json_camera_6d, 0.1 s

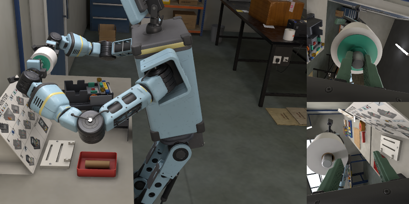R -526 -189 1792, 1 65 -76, -28 73 62, 58. L -487 -156 1576, -7 -40 91, 7 -92 -40, 20. Base. Camera 959, 7 -90 -44
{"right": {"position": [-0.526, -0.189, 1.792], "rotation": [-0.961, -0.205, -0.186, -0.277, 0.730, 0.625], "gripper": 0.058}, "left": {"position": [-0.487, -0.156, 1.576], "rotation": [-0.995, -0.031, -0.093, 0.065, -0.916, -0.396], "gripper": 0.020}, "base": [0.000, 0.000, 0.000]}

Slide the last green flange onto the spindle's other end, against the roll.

{"right": {"position": [-0.542, -0.151, 1.812], "rotation": [-0.914, -0.265, -0.308, -0.405, 0.544, 0.735], "gripper": 0.058}, "left": {"position": [-0.487, -0.158, 1.574], "rotation": [-0.995, -0.032, -0.093, 0.068, -0.907, -0.416], "gripper": 0.000}, "base": [0.000, 0.000, 0.000]}
